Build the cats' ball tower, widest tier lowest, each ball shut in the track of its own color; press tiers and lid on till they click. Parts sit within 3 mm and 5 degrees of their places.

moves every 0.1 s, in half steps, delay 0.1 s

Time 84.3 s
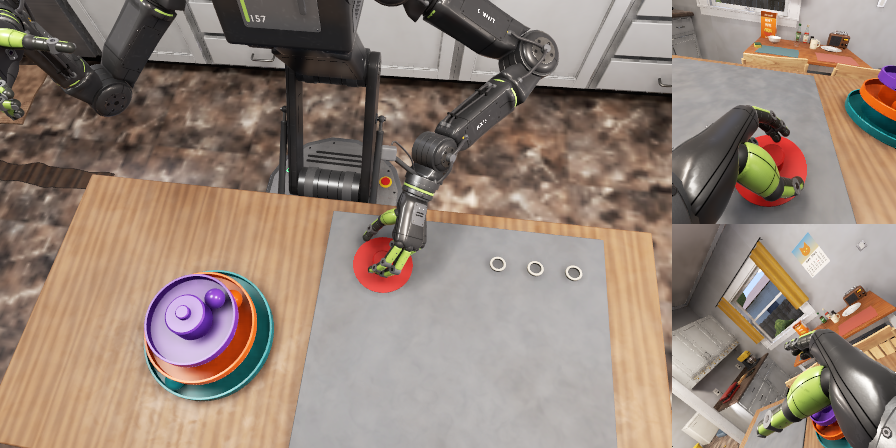C564 R381626372591504460461482410096t515488623i521606624m504606625r487607622l472604602e352703432 L494722340432570480481509598058t515490624i524417625m506417625r490460567l479461560e577696427

L531486488m500500501e518464499
L529526488
L516544493
L504546500
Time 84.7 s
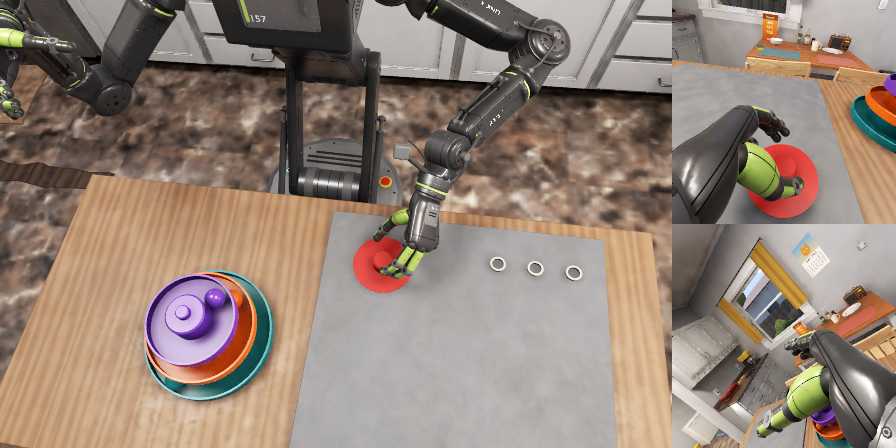C564 R381626372591504460461482410096t515488623i521606624m504606625r487607622l472604602e352703432 L500721337432571480481509598058t515490624i524417625m506417626r490460567l479461560e580689427

L500542502
L500530504
hold
hold
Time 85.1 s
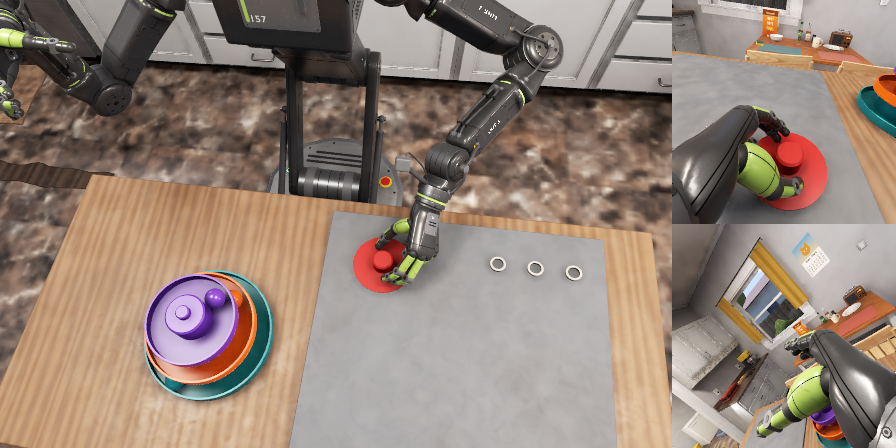C564 R381626372591504460461482410096t515488623i521606624m504606625r487607622l472604602e352703432 L500729337432570480481509598058t515490624i524417625m506417626r490460567l479461560e578694428

hold
Lt500494500i500506500m500506500
Lt500488500i500512500m500512500
Lt500488500i500512500m500512500
Lt500489500i500512500m500513500
